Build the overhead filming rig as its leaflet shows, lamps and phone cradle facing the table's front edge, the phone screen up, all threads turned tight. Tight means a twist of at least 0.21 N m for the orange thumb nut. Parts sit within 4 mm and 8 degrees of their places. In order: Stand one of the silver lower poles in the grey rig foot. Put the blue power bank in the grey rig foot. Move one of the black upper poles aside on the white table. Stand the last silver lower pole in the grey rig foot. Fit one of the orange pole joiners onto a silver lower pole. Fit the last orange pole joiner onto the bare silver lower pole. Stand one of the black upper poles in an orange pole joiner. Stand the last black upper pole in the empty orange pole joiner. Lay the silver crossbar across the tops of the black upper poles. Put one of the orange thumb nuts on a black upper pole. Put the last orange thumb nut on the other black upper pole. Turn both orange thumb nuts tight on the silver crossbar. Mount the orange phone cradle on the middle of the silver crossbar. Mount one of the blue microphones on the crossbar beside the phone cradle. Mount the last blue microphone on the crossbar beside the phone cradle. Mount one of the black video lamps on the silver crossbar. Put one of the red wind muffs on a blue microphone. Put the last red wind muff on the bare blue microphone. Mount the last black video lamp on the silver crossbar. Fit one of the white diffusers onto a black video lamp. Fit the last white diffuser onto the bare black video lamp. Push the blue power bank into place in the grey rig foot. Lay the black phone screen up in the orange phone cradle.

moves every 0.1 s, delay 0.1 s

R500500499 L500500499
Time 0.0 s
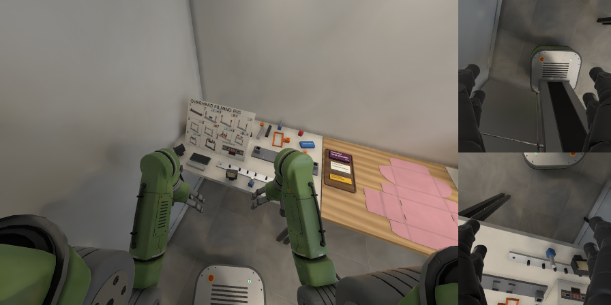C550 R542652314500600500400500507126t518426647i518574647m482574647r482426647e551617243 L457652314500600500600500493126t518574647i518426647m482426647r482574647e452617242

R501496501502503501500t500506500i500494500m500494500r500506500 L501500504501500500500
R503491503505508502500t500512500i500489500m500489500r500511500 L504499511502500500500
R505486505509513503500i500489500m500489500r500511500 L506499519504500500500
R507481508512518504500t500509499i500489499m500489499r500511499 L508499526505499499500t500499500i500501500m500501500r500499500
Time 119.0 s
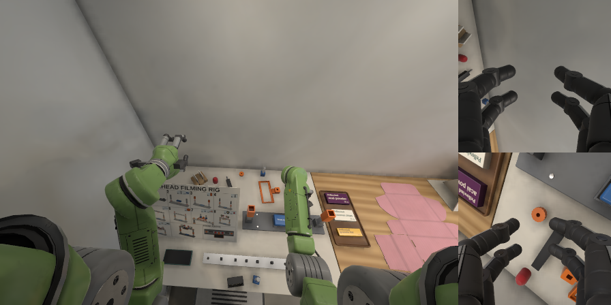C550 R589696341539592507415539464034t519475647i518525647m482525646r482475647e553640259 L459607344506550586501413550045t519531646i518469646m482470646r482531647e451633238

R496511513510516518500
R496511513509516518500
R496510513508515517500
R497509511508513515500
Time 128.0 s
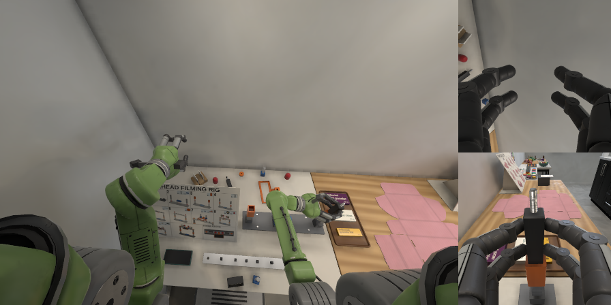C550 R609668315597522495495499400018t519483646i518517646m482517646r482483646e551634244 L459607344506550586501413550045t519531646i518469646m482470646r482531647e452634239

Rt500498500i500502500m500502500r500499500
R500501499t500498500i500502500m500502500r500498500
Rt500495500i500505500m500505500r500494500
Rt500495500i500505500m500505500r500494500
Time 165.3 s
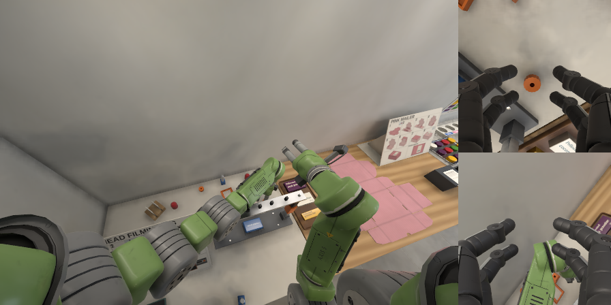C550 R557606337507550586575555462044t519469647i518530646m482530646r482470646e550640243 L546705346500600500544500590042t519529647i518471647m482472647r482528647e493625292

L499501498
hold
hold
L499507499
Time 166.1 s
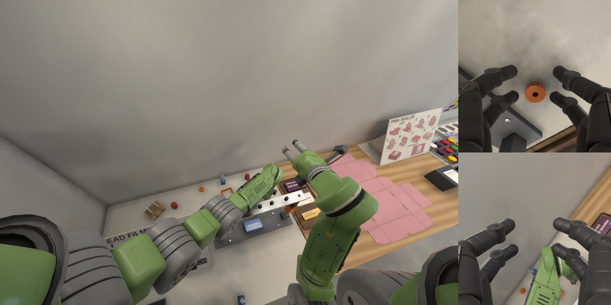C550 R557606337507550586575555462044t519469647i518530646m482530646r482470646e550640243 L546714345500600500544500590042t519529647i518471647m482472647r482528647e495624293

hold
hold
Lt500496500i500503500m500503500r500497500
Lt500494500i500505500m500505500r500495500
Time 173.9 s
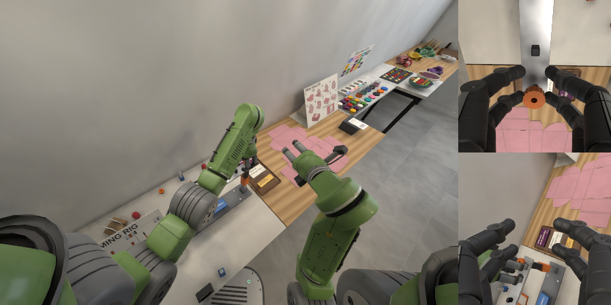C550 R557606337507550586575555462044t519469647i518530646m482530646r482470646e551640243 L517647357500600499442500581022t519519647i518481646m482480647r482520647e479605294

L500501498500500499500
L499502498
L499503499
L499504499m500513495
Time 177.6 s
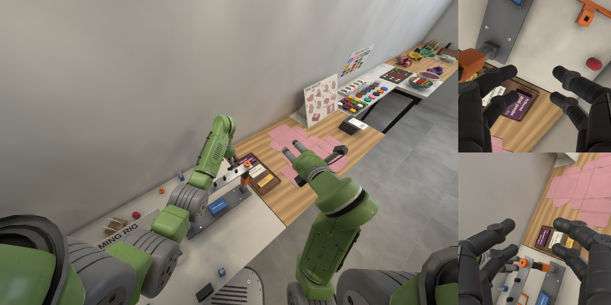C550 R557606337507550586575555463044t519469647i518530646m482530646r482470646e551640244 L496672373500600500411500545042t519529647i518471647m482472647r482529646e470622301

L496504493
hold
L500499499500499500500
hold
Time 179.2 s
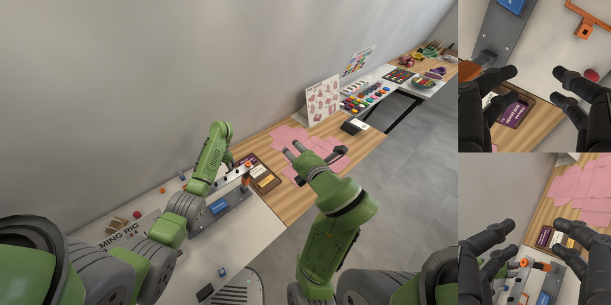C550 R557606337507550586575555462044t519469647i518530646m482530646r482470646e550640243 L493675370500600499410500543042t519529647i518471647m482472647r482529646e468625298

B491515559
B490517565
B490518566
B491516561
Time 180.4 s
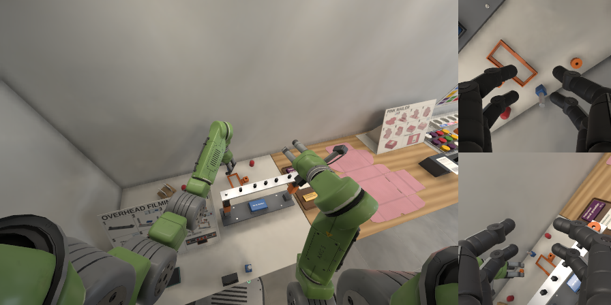C550 R557606337507550586575555462044t519469647i518530646m482530646r482470646e550640243 L494675370500600499410500543042t519529647i518471647m482472647r482529646e468625298

hold
L491509502500496500500
L484520508500490500500
L476531513500485500500
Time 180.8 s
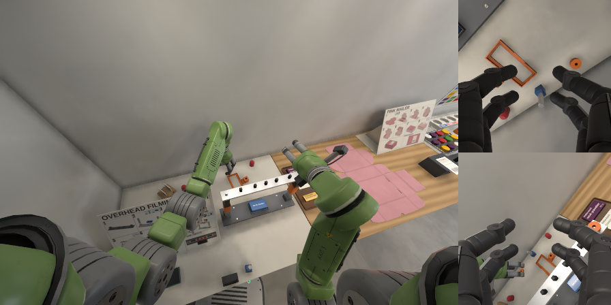C550 R557606337507550586575554463044t519469647i518530646m482530646r482470646e551640244 L492678371500600499408500539042t519529647i518471647m482472647r482529646e468626299

L470538516501482500500
L467542516501481500500
L468541515501481500500
L472535513501483500500
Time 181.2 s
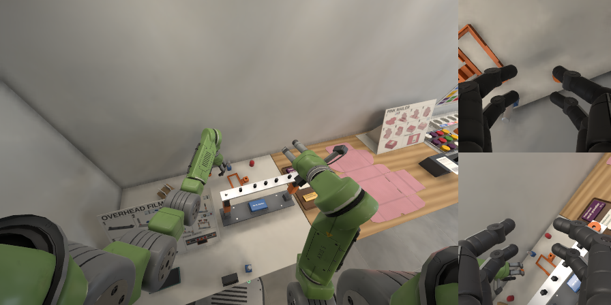C550 R557606337507550586575555462044t519469647i518530646m482530646r482470646e551640243 L479695377500600499401500513042t519529647i518471647m482472647r482529646e462628303

L477528510501486500500
L484520506501490500500
L490512503501494500500
L495505501
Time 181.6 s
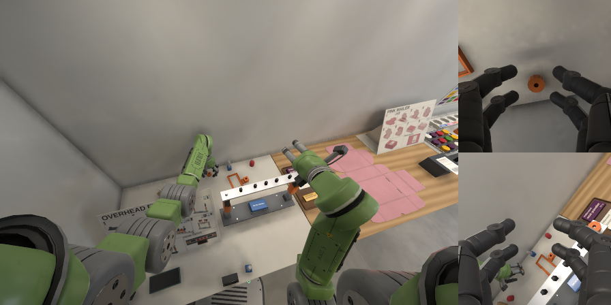C550 R557606337507550586575554462044t519469647i518530646m482530646r482470646e551640243 L471706382501600499400501495042t519529647i518471647m482472647r482529646e460627307

hold
hold
hold
hold
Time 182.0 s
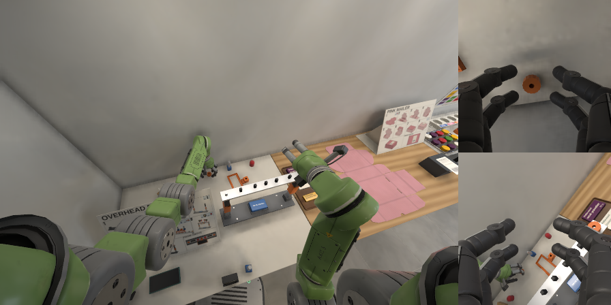C550 R557606337507550586575554462044t519469647i518530646m482530646r482470646e551640243 L470707382500600500400500494042t519529647i518471647m482472647r482529646e460627307

hold
L501499500
hold
hold
L500499498
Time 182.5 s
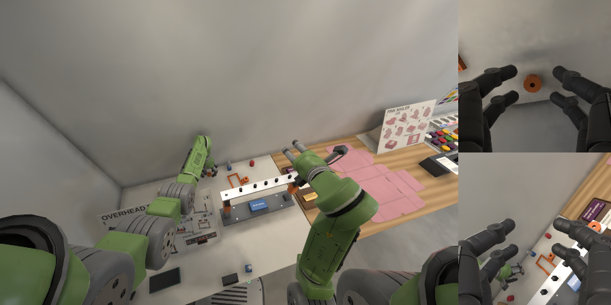C550 R557606337507550586575554462044t519469647i518530646m482530646r482470646e551640243 L470707382500600500400500494042t519529647i518471647m482472647r482529646e460626308

hold
L500504498
L502513498501500501500
L503518498
L501519499
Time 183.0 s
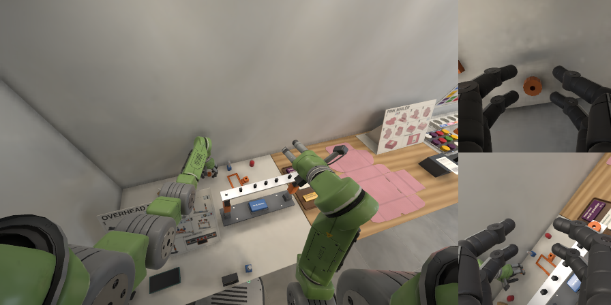C550 R557606337507550586575554462044t519469647i518530646m482530646r482470646e551640243 L471711382500600500400500494042t519529647i518471647m482472647r482529646e461626309

L500514499
hold
hold
Lt500497500i500503500m500503500r500498500
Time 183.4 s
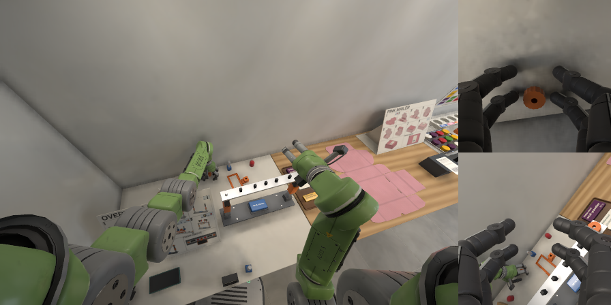C550 R557606337507550586575554462044t519469647i518530646m482530646r482470646e551640243 L471715382499600500400500494042t519529647i518471647m482472647r482529646e461625310

L500499499t500495500i500505500m500505500r500492500
Lt500495500m500505500r500491500
Lt500495500i500505500m500505500r500496500
Lt500495500i500505500m500505500r500496500
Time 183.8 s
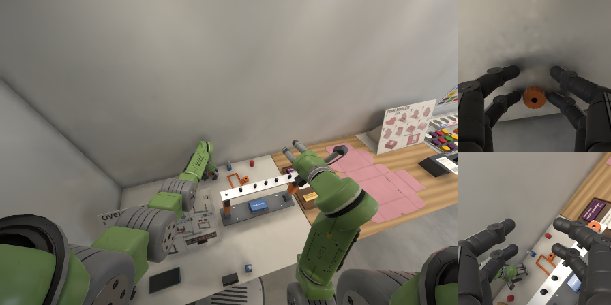C550 R557606337507550586575554462044t519469647i518530646m482530646r482470646e551640243 L471715382500600500400500494034t519525647i518475647m482475647r482523646e461625310

Li500505500
Lt500494498i500508498m500509498r500491498
Lt500489495i500517493m500518493r500482493
L499498499t500486494i500520492m500522491r500478491
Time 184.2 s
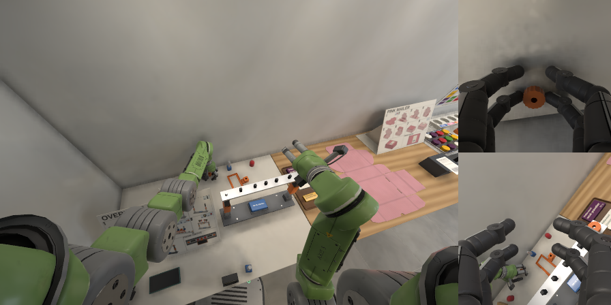C550 R557606337507550586575554462044t519469647i518530646m482530646r482470646e551640243 L471716382500600500400500494023t519519646i518481646m482479647r482520646e461625310

L499492499t500503502i500496502m500501500r500500501
L500485499
L500482499
L500483498m500502500
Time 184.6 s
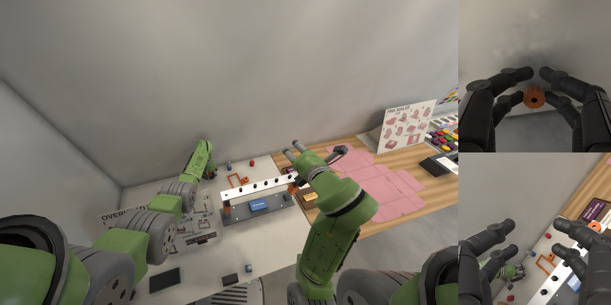C550 R557606337507550586575554462044t519469647i518530646m482530646r482470646e551640243 L471712382500600501400500494016t519517646i518485646m482479647r482521647e460627308

L500489498r500497499
L500496499
hold
Lm500503499r500497499
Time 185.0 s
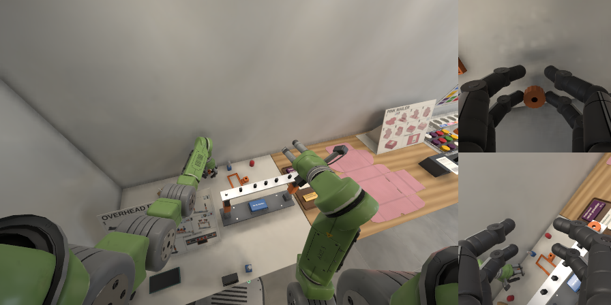C550 R557606337507550586575554462044t519469647i518530646m482530646r482470646e551640243 L471708382500600501400500494021t519519647i518481646m482479647r482521647e460627307

Lr500496499
Lm500504499
L501496498
L508488498m500504499
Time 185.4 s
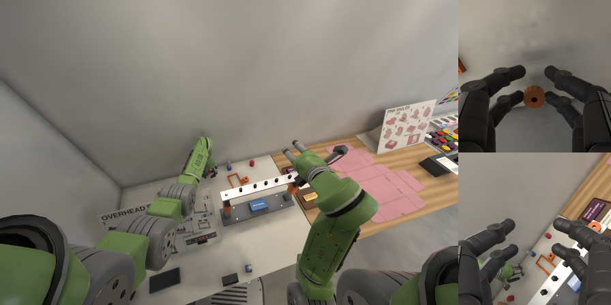C550 R557606337507550586575554462044t519469647i518530646m482530646r482470646e551640243 L471708382500600500400500494021t519519647i518481646m482479647r482521647e460627307

L516478497500501500500r500496499
L524468496500502500500m500505499
L530460495500502500500r500495499
L532457496500503500500r500495498
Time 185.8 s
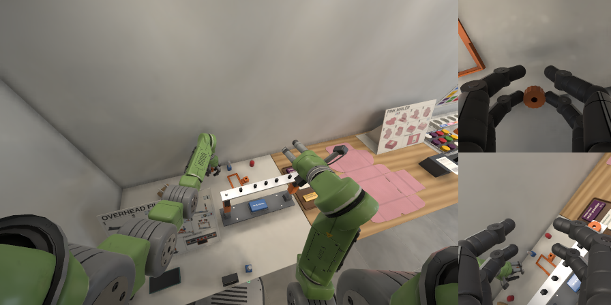C550 R557606337507550586575554462044t519469647i518530646m482530646r482470646e551640243 L479697381500600501400500496021t519519647i518481646m482480647r482521647e464627305

L532457496m500505498
L532457496499502500500
L532457495499503500500r500495498
L532457495r500494498
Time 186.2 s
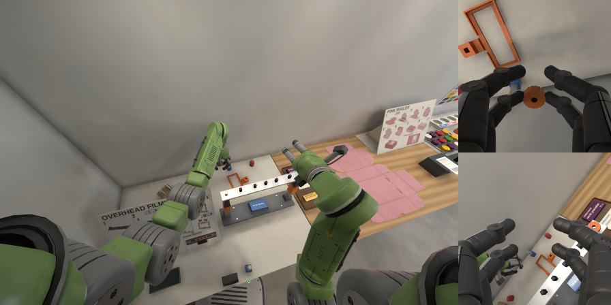C550 R557606337507550586575554462044t519469647i518530646m482530646r482470646e551640243 L493679379499600501400500499021t519519647i518481646m482480647r482520647e471622306

L532457496500502501500
L532457496500503501500m500506498r500494499
L531457495
L531457495499502500500
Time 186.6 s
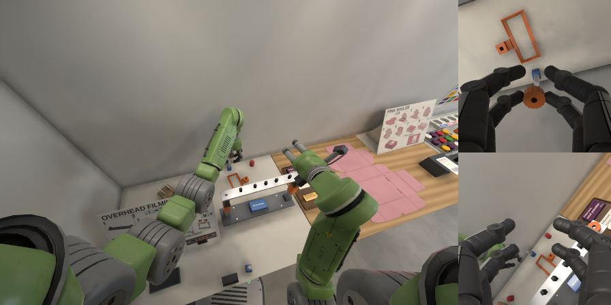C550 R557606337507550586575554462044t519469647i518530646m482530646r482470646e551640243 L505663378499600501400498503021t519519647i518481646m482480647r482520646e476615307

L531457495499503500500
L531457496r500493498
L530459496500502500500
L526464496m500507499
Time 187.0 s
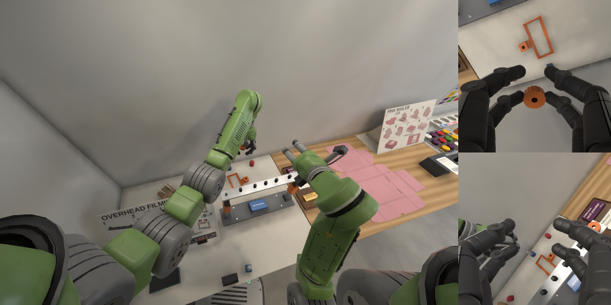C550 R557606337507550586575555462044t519469647i518530646m482530646r482470646e551640243 L521642376498600500400498506021t519519647i518481646m482480646r482520647e487599311

L521471495500502499500
L514480497
L507488498m500507498r500492498
L501494498500500500500
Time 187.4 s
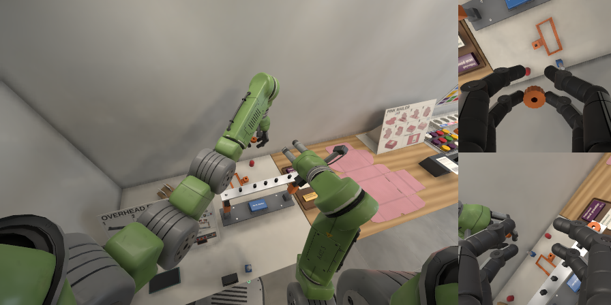C550 R557606337507550586575555462044t519469647i518530646m482530646r482470646e550640243 L529631375499600501400499508021t519519647i518481646m482480647r482520647e491591312

hold
L499499499
Lm500507497
hold
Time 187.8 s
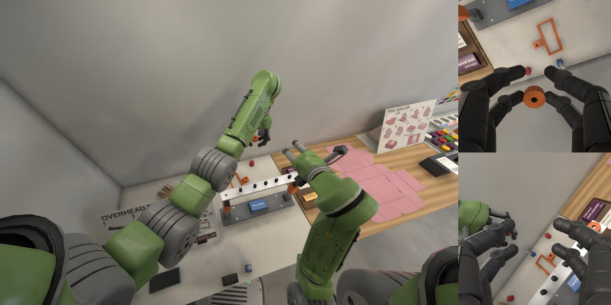C550 R557606337507550586575555462044t519469647i518530646m482530646r482470646e551640243 L530631375498600501400498508021t519519647i518481646m482480647r482520647e491591312

Lm500508497
Lr500492497
L497499498
Lr500491497
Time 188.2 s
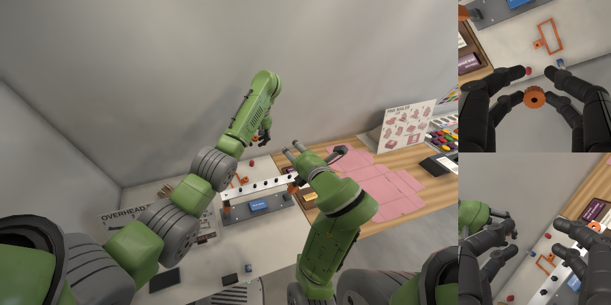C550 R557606337507550586575555462044t519469647i518530646m482530646r482470646e550640243 L530631375498600501400498508021t519519647i518481646m482480647r482520647e491591312

hold
hold
B499499501
B492498506
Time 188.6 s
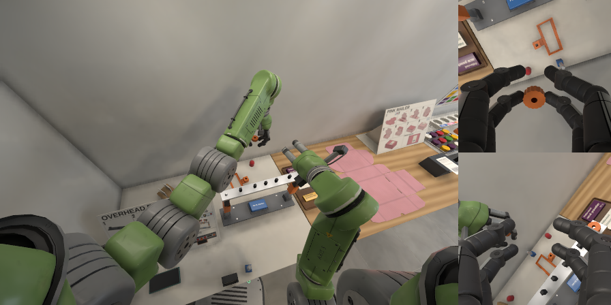C550 R557606337507550586575555462044t519469647i518530646m482530646r482470646e551640243 L529631375499600501400499508021t519519647i518481646m482480647r482520647e491591312

Lm500509497 B481495516
B468491527
B457486537
B448484544
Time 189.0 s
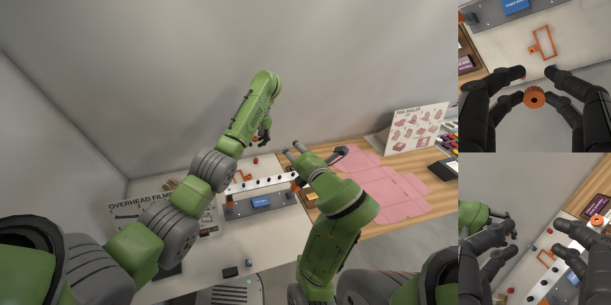C551 R557606335507551586575554462044t519469647i518530646m482530646r482470646e551640239 L529631373499600500400499508021t519519647i518481646m482480647r482520647e491591308

B443482549
B440481551
Lr500491497 B441481551
B444482548
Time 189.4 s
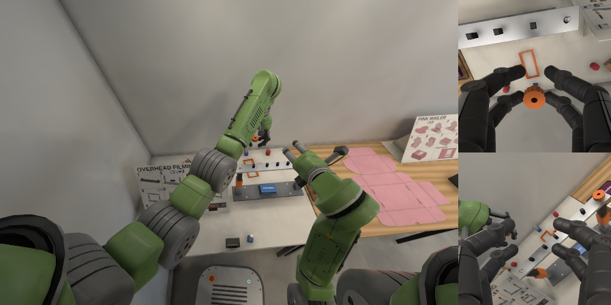C550 R557606337507550586575555463044t519469647i518530646m482530646r482470646e551640246 L530630375499600501400499508021t519519647i518481646m482480647r482520647e493591317

B450484543
Lr500490497 B458487537
Lm500510497 B468490528
B480494517
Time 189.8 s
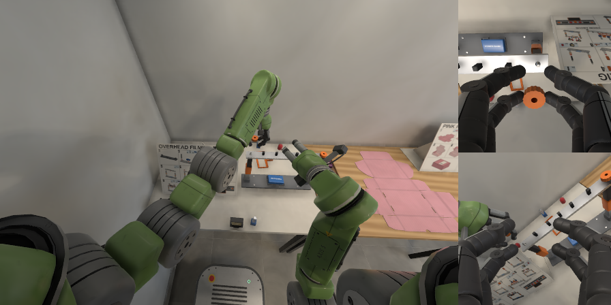C550 R557606338507550586575555463044t519469647i518530646m482530646r482470646e550640246 L529630376498600501400498508021t519519647i518481646m482480647r482520647e491591316

hold
hold
hold
hold
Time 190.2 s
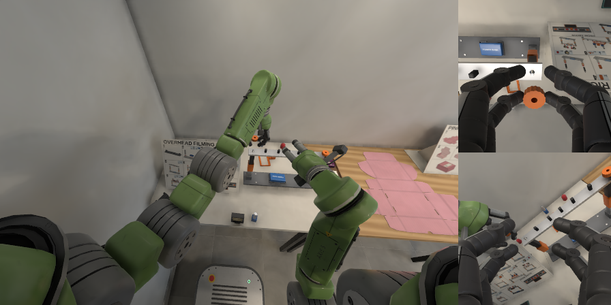C550 R557606338507550586575555463044t519469647i518530646m482530646r482470646e550640244 L529631376499600501400498508021t519519647i518481646m482480647r482520647e491591313

hold
hold
hold
hold
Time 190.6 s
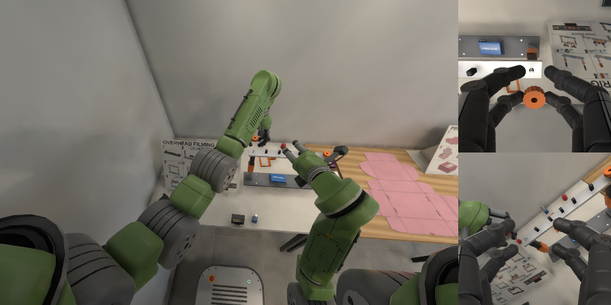C550 R557606337507550586575555463044t519469647i518530646m482530646r482470646e551640243 L529630375499600501400498508021t519519647i518481646m482480647r482520647e491591312

Lm500511497
hold
hold
Lr500489497
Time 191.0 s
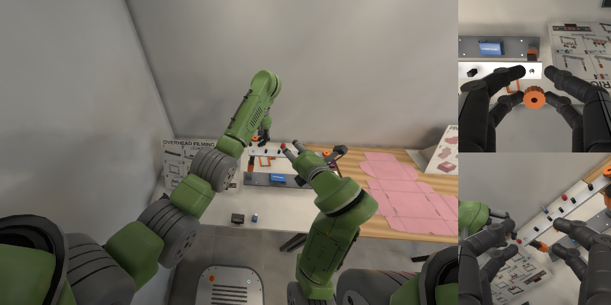C550 R557606337507550586575554462044t519469647i518530646m482530646r482470646e551640243 L529631375498600500400498508021t519519647i518481646m482480647r482520647e491591312

Lm500511497
L499500496
L500508497
L500517499
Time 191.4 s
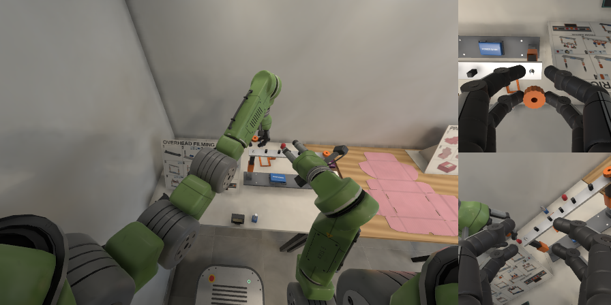C550 R557606337507550586575555463044t519469647i518530646m482530646r482470646e551640243 L529631375499600501400498508021t519519647i518481646m482480647r482520647e491591312

L500523500
L500522500
L500520499
L500517498
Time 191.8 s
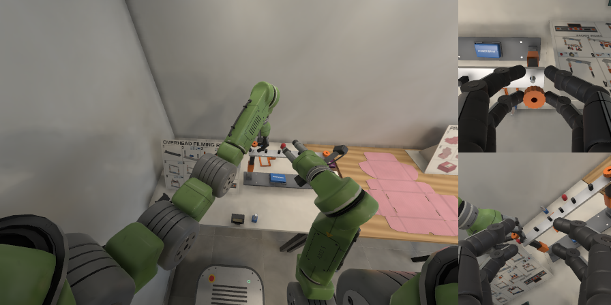C550 R557606337507550586575555462044t519469647i518530646m482530646r482470646e550640243 L530641375498600500400498508021t519519647i518481646m482480647r482520647e491597311

L500514498
L500510498
L499506499
hold
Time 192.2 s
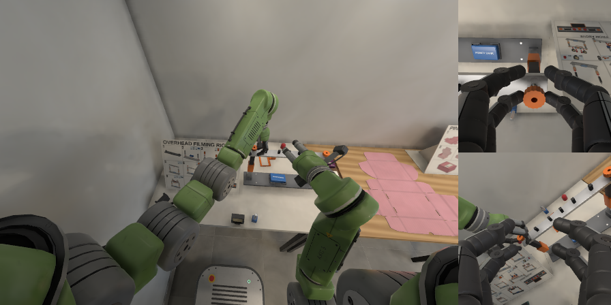C550 R557606337507550586575555462044t519469647i518530646m482530646r482470646e551640243 L530647375498600500400498508021t519519647i518481646m482480647r482520647e491602311

hold
Lm500512496r500488496
hold
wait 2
L498499499500500499500
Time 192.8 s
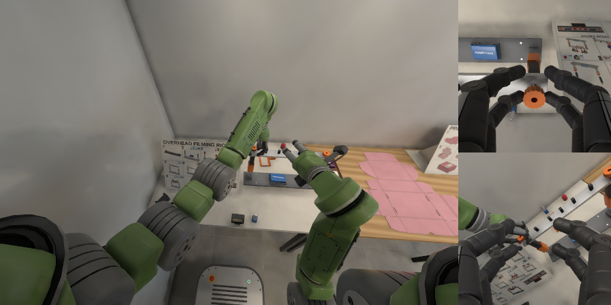C550 R557606337507550586575555462044t519469647i518530646m482530646r482470646e551640243 L530647375498600501400498508021t519519647i518481646m482480647r482520647e491602311

L498501500
L499504499
L499504499
L499503499m500512495
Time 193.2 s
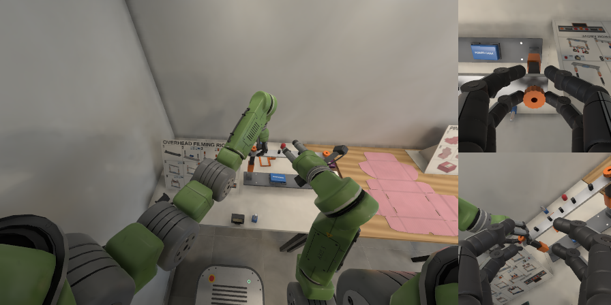C550 R557606337507550586575555462044t519469647i518530646m482530646r482470646e551640243 L530648375499600500400499508021t519519647i518481646m482480647r482520647e490603311

R499499498
hold
L499500498
hold
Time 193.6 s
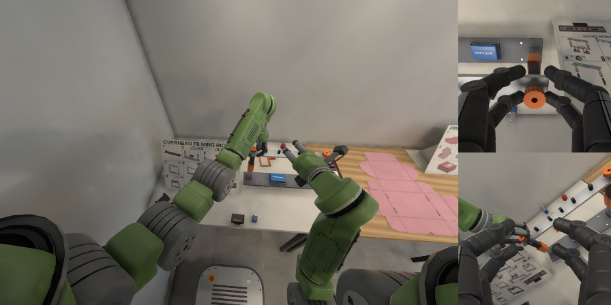C550 R557606337507550586575555462044t519469647i518530646m482530646r482470646e551640243 L530649375499600501400499508021t519519647i518481646m482481646r482520647e490603311

Lm500512496
hold
L499500499r500487496
L499501499500500501500
L499503499
L499503499t500501500
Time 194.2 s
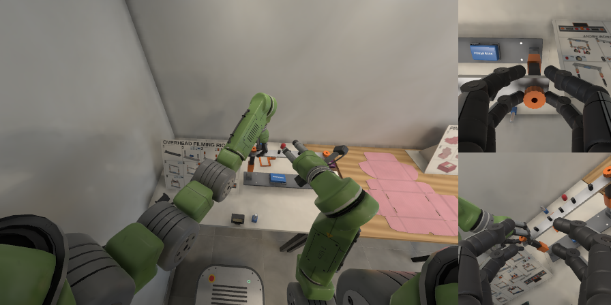C550 R557606337507550586575555462044t519469647i518530646m482530646r482470646e551640243 L530650375498600500400498508021t519519647i518481646m482481646r482520647e491603311

L499501499t500506500i500494500m500506497r500493496
Lt500509500i500490500m500501498r500498497
Lt500508500i500491500m500499498r500500497
Lm500498499r500501498
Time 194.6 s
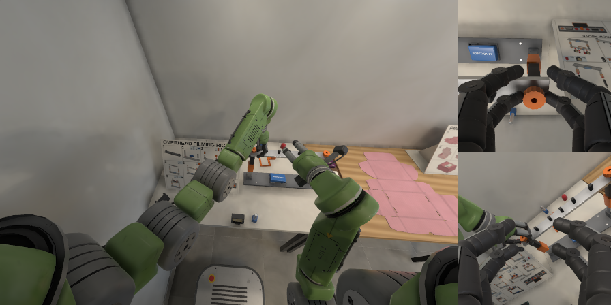C550 R557606337507550586575555462044t519469647i518530646m482530646r482470646e551640243 L530651375498600500400498508030t519524647i518477647m482480646r482520646e491603311

Lm500497500r500502499
Lm500497500r500503500
R504502502497499500500t500505500i500496500m500496500r500505500 L499499501m500495501r500505501
R512508508493498499500 L499498505500500499500t500499500i500501500m500497502r500504502
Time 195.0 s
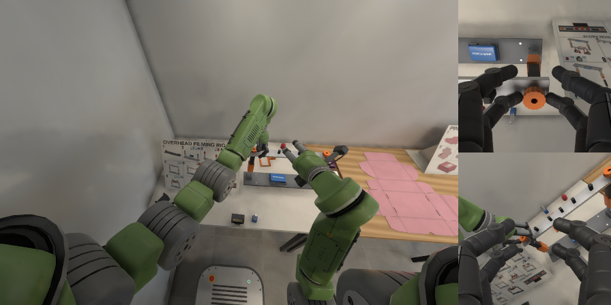C550 R557606337507551586575554462044t519470647i518530646m482530646r482470646e551640244 L530651375498600500400498508040t519528647i518472647m482477645r482523644e491603311

R522513515489497499500t500505500m500496500 L499498509t500494500i500505500m500502502r500499502
R530518521484496499500t500505500i500496500m500496500r500505500 L499499511500500499500m500503501r500498502
R535521523482496498500t500503500i500496500m500496500 L499499508t500496500i500505500r500497501
R536521523482495498500t499500500i500500501m500500501r500500501 Lt500494498i500509498m500509497r500492498
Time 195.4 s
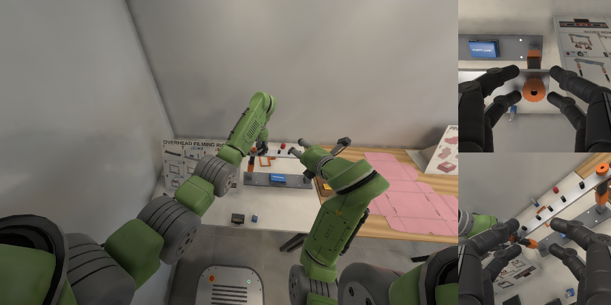C550 R568613345503566575578545456033t519476646i518525646m482525646r482476646e555634257 L530650380499600500400499508031t519523647i518476647m482477647r482524646e491600314

R535521522482495499500t500505498i500493498m500492498r500508498 Lt499500500i500501500m500501500r500499500
R535521522481496498500t500501500i500499500m500499500r500501500 Lt500501500
R534521522481496498500t500504499i500494498m500494498r500507498 Li500497501
R534521523481495498500t500498501i500501501m500502501r500497501
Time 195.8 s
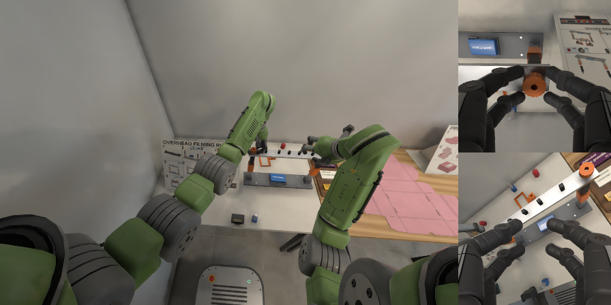C550 R584624354500585553582531452026t518479646i518521645m482521646r482480646e563623272 L530650380500600500400499508028t518522646i518478646m482479646r482521646e491600314

R535522524482495497500 Lm500499500
R535523525482496497500
R535523525482496498500
R534523524482495498500
